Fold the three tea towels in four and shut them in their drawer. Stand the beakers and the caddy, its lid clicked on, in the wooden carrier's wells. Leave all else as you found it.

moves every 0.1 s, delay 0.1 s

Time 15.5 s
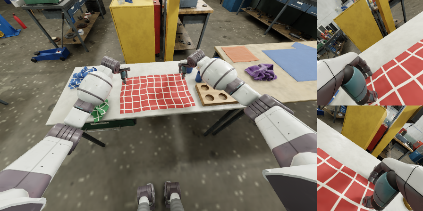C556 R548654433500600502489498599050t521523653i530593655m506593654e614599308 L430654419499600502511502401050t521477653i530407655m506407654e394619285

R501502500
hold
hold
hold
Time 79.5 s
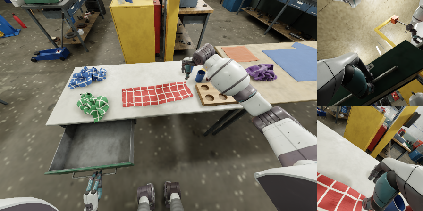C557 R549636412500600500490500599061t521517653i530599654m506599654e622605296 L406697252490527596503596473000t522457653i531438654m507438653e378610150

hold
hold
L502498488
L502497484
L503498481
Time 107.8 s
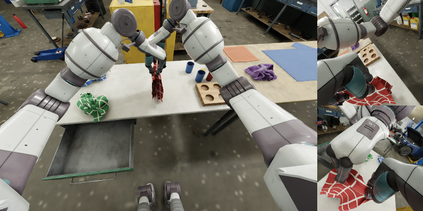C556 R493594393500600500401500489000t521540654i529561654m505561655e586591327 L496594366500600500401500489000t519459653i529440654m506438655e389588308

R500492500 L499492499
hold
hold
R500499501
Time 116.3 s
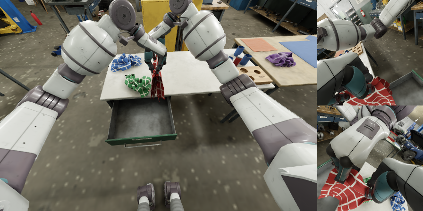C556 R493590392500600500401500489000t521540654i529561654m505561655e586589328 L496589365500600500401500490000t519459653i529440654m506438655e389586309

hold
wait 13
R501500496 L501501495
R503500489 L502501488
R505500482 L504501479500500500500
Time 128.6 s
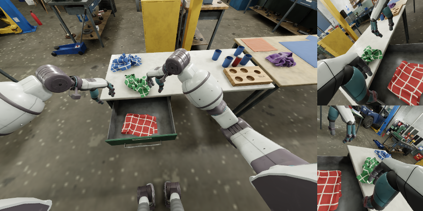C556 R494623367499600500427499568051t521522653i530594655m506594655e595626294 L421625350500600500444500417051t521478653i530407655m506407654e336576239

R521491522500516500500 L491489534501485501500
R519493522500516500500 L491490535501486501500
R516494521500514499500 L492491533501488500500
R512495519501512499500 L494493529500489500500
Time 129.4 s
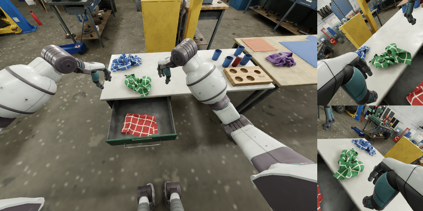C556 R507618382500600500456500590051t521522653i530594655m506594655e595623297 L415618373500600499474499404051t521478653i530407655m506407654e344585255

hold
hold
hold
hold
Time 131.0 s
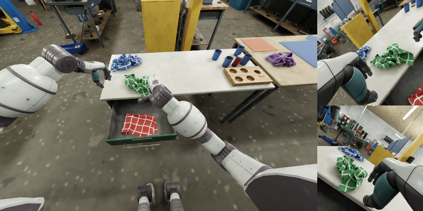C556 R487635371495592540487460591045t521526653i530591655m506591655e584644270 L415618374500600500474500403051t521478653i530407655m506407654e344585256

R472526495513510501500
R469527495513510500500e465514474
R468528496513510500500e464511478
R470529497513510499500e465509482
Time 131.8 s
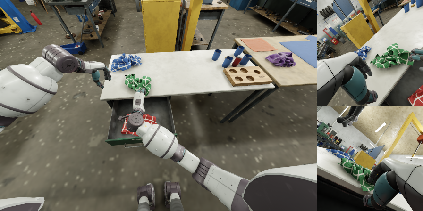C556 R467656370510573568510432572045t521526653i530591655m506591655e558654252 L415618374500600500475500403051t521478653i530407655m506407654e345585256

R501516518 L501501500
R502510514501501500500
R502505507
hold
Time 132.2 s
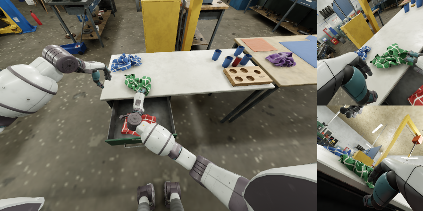C556 R467662376512571570512429570045t521526653i530591655m506591655e555653255 L415618374500600500475500403051t521478653i530407655m506407654e344585256

hold
hold
R500502502
R500504504
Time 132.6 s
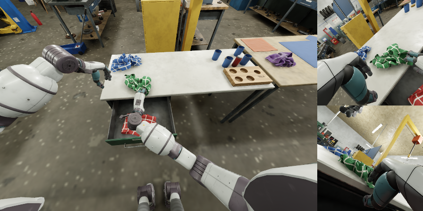C556 R468662376512571570512429570045t521526653i530591655m506591655e555653255 L415618374500600500474500403051t521478653i530407655m506407654e344585256

R501505505
R501504505
hold
hold
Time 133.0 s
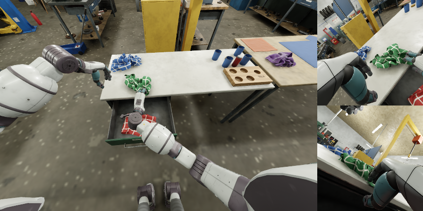C556 R468663378512571570512429570045t521526653i530591655m506591655e555653256 L415618374500600500474500403051t521478653i530407655m506407654e345585256

hold
R500502498
R499502495m500500499
R499502493
R499501493i500498500
R499501493
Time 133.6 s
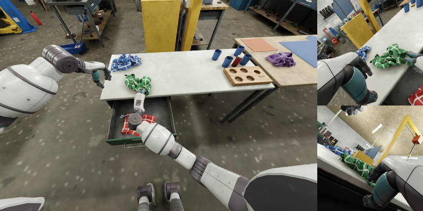C556 R467663377512570570512429569046t521526653i530592655m506592654e555653255 L415618374500600500474500403051t521478653i530407655m506407654e344585256

R498501493i500497500m500498500
R498501492
R499502493
R499502495i500497499
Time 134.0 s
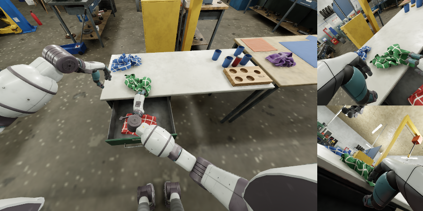C556 R467663374512570570512429569046t521526653i530592655m506591654e555654253 L415618374500600500474500403051t521478653i530407655m506407654e344585256

Ri500496499
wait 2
Ri500496500
R500501501t500503500i500499500m500496500
R500500501t500505500i500501500m500495500
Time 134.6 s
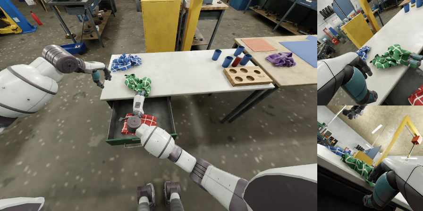C556 R467663373512570570512429569045t521526653i530591655m506591654e555654252 L415618374500600500474500403051t521478653i530407655m506407654e344585256

R500499501
R500498502t500504500i500501500m500495500
R500497502t500504500m500499500
R500497501t500504500
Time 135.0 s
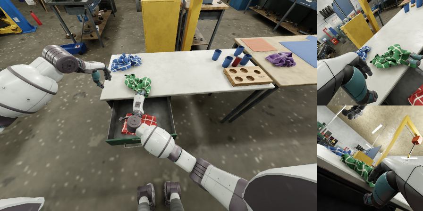C556 R467663373512571570512429569039t522531653i530592655m506588655e555654252 L415618374500600500474500403051t521478653i530407655m506407654e345585256

R500497501t500504500m500502500
R500496501t500504500
R500496502
R500496501t500503500
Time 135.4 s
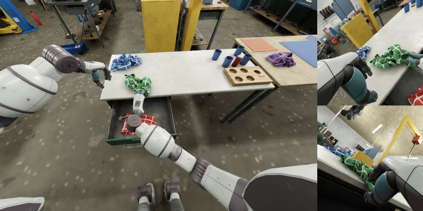C556 R467661373512571570512429570035t522536653i530592655m506589655e554654253 L415618374500600500474500403051t521478653i530407655m506407654e344585256

R501497501t500503500e502499504
R501497501t499503500
R501497502t499503500
R500497501t500503500
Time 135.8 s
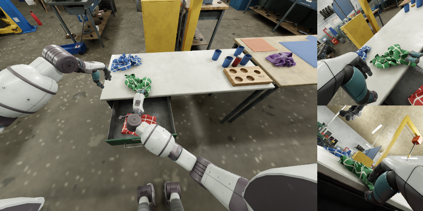C556 R467660374512571570512429570031t522539653i530592655m506589655e555654254 L415618374500600500474500403051t521478653i530407655m506407654e344585256

R500497501t500503500
R500497501t500503500
R500498501t500503500
R500499500t500503500
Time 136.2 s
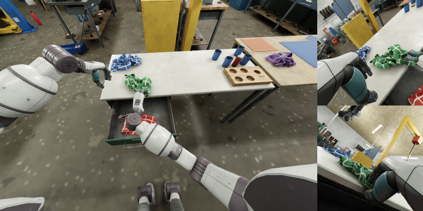C556 R467658374512571570512429570028t521542653i530592655m506589655e555654254 L415618374500600500474500403051t521478653i530407655m506407654e345585256

Rt500503500
Rt500503500
R500500500t500503500
Rt500503500
Rt500503500
Rt500503500
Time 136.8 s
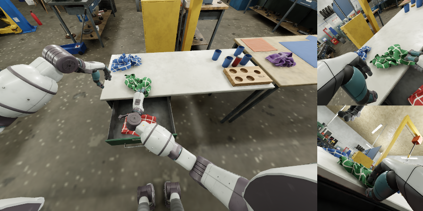C556 R467658374512571570512429570023t522548653i530592655m506589655e555654254 L415618374500600500474500403051t521478653i530407655m506407654e345585256

Rt500503500
Rt499503500
Rt499503500
Rt500504500
Rt500504498i500497499m500498499
Rt501513495i500491499m500494499
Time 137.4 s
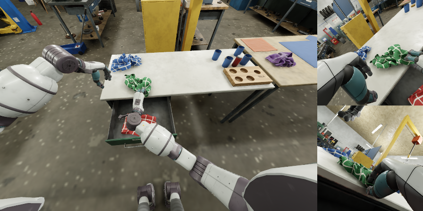C556 R467658374512571570512429570018t521552654i530592655m506589655e555654254 L415618374500600500474500403051t521478653i530407655m506407654e345585256

Rt500501500i500498500m500497500
Rt500499502i500497501m500496501
Ri500498501m500496501
Ri500496500m500495500
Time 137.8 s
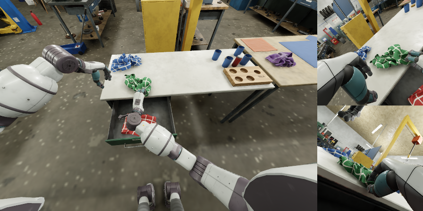C556 R467658374512571570512429570009t521557652i530588654m506585655e555654254 L415618374500600500474500403051t521478653i530407655m506407654e345585256

Ri500494500m500494500
Ri500495500m500494500
Ri500495500m500494500
Ri500495500m500494500
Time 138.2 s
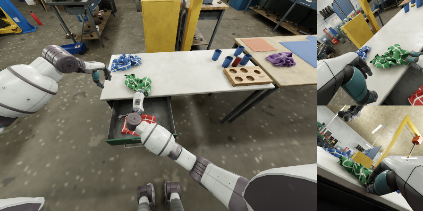C556 R467658374512571570512429570004t521556654i530582655m506578655e555654254 L415618374500600500474500403051t521478653i530407655m506407654e345585256

Ri500495500m500494500
R500499500i500495500m500494500
Ri500494500m500494500
R500499500i500494500m500494500
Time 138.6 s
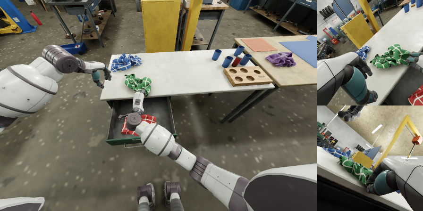C556 R467658374512571570512429570000t521556654i530576655m506571655e555654254 L415618374500600500474500403051t521478653i530407655m506407654e345585256

R500499500i500494500m500493499
Rt500502499i500493499m500492499
Ri500492499
Ri500492499
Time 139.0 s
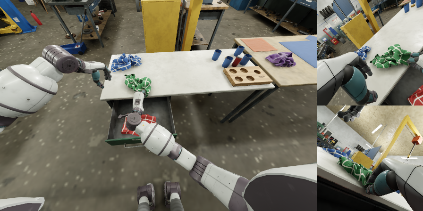C556 R467658374512571570512429570000t521552655i530571656m506566656e555654254 L415618374500600500474500403051t521478653i530407655m506407654e345585256

Rt500504498i500492499
Rt501513496i500492497m501494497
Rt502525491i499486494m501491495
Rt503535485i499480490m501488493
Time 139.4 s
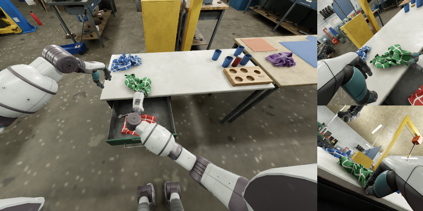C556 R467658374512571570512429570000t521549655i530567656m506563656e555654254 L415618374500600500474500403051t521478653i530407655m506407654e345585256

Rt503535485m501487493
Ri497480491
Rt503531486i494484492
Ri494483492
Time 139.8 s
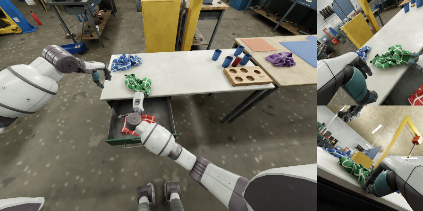C556 R467658374512571570512429570000t522554653i535564654m505563655e555654254 L415618374500600500474500403051t521478653i530407655m506407654e345585256

hold
R501496502499500500500
R501490504498500500500
R502482506497500500500i501480491
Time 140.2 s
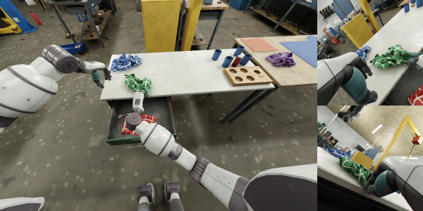C556 R467657375512571569512430570000t519554653i528567655m505562655e555654255 L415618374500600500474500403051t521478653i530407655m506407654e345585256

R503477508497500500500
R504474509497500501500e497497512
R503474509497500501500e497496513
R504474510496500501500e496496514
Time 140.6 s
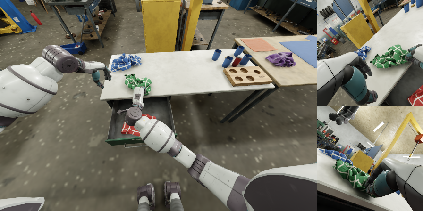C556 R468649377511574566512433573000t522554653i533566654m505562655e553653258 L415618374500600500474500403051t521478653i530407655m506407654e345585256

R504474509496500501500i496482492e500493520
R504473509496500500500e506490529
R504474509496500500500e504490528
R503474510496500501500e498492522
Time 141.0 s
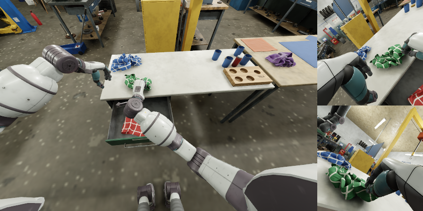C556 R470639381510577563513437576000t522555653i533566655m505562655e554650266 L415618374500600500474500403051t521478653i530407655m506407654e345585256

R503475509496501501500e499491523
R503475508497501501500e505487529
R503479507497500500500e505488525
R503484506e501493515
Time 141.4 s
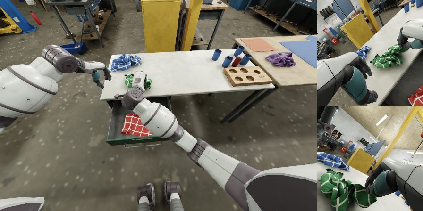C556 R471628384510581558514441579000t522555653i533566655m505562655e554646276 L416618374500600500475500403051t521478653i530407655m506407654e345585256

R502489505498500500500e497496508
R500494502
hold
hold
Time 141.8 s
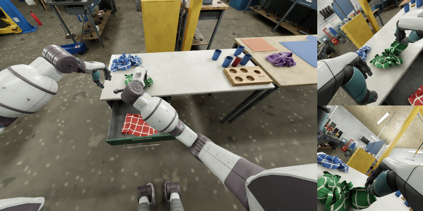C556 R472624386510582556514443581000t522555653i533566655m505562655e554644281 L415618374500600500474500403051t521478653i530407655m506407654e344585256

R501500500
hold
hold
hold
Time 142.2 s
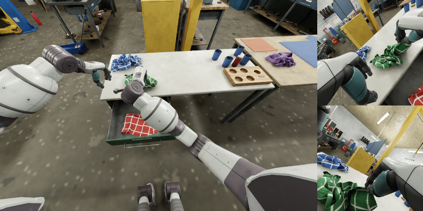C556 R472624386510582556514443581000t522555653i533566655m505562655e554644281 L415618374500600500474500403051t521478653i530407655m506407654e344585256

hold
hold
hold
hold
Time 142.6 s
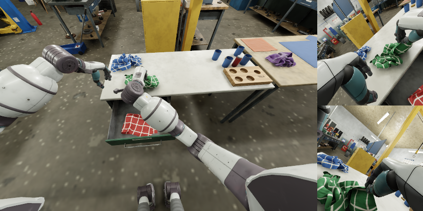C556 R472624386510582556514443581000t522555653i533566655m505562655e554644281 L415618374500600500474500403051t521478653i530407655m506407654e345585256

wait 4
R501492503501498500500
R502484507501497500500e507494511
R504472511502495500500e519484527
R506466514502493500500e524479533
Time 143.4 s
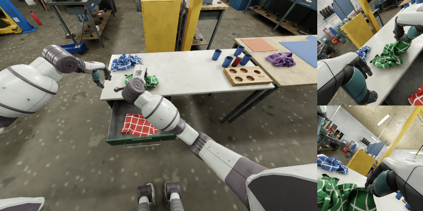C556 R472619388508581558511442581000t522555653i533566655m505562655e555643283 L416618374500600500474500403051t521478653i530407655m506407654e345585256

R507462515502492501500e522480529
R507461514502492501500e516484522
R507460513503492500500e514485519
R507460513503492500500e514485519
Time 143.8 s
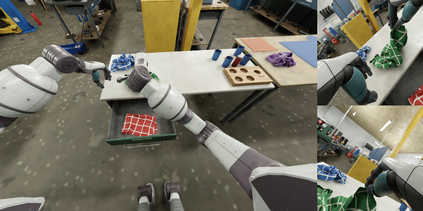C556 R475604394502579561503439579000t522555653i533566655m505563655e563635294 L415618374500600500474500403051t521478653i530407655m506407654e344585256

R508461513503492500500e510487515
R509461512503492501500e507489512
R509460510503492501500
R510460510503492500500
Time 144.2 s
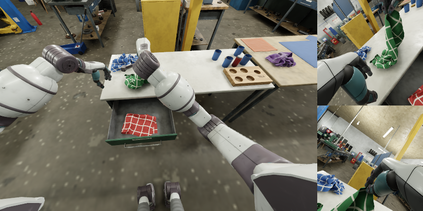C556 R478588399494577564494436577000t522555653i533565654m505563655e567630300 L415618374500600500474500403051t521478653i530407655m506407654e344585256

R510460509503492500500
R510461508503492501500e518480517
R511461507503492501500
R512460507504491501500
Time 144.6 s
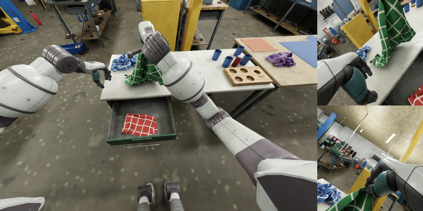C556 R481572403487574566486433573000t521555653i533565654m505563656e573623307 L415618374500600500474500403051t521478653i530407655m506407654e345585256

R512460506504491502500
R512460506504492502500
R513460506504492502500e520479513
R514461506504492502500e522477512
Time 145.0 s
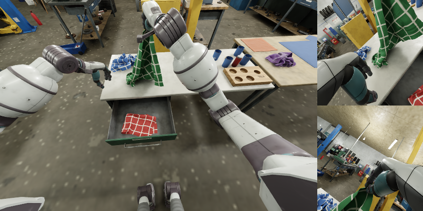C556 R486555405478570568479429567000t521555653i533565654m505563656e580614313 L415618374500600500474500403051t521478653i530407655m506407654e344585256

R514461506504492502500e522477511
R514460505504492502500
R514461504504492502500
R514460504504491502500
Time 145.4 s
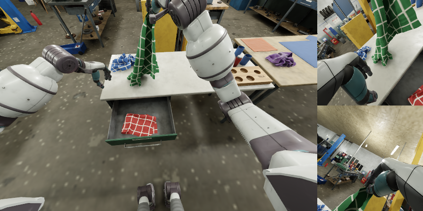C556 R491539407469566569474425560000t521554653i533565654m505563656e588605318 L415618374500600500474500403051t521478653i530407655m506407654e344585256

R514460504504491502500
R514460503504492502500
R513460501504492503500
R513461500504491503500
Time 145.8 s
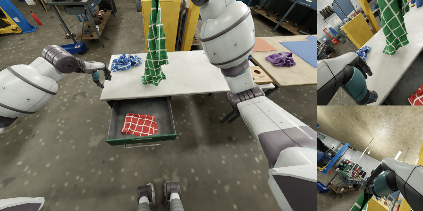C556 R496523409460561568469421553000t521554653i533565654m505563656e595595321 L415618374500600500474500403051t521478653i530407655m506407654e344585256

R514461500504491503500
R514460500504491503500
R513461499503491503500
R513461498503491503500
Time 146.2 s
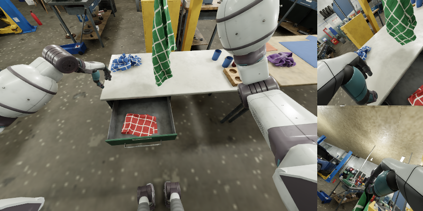C556 R501506408449556565466417544000t521555653i533565654m505563656e601586324 L415618374500600500474500403051t521478653i530407655m506407654e344585256

R512464498503492503500
R510469498503493503500
R507477498503495503500
R506483499502496502500
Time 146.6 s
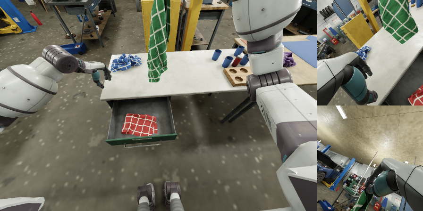C556 R505492407440552561464414537000t520555653i533564654m505563656e605577326 L415618374500600500474500403051t521478653i530407655m506407654e344585256

R503492499
hold
hold
hold
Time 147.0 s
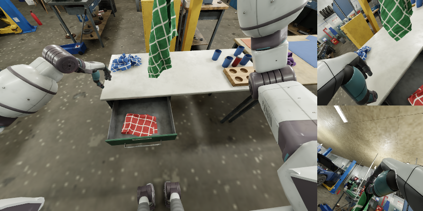C556 R506489407438550561464414536000t520555653i533564654m505564656e606575326 L415618374500600500474500403051t521478653i530407655m506407654e344585256

hold
hold
hold
hold
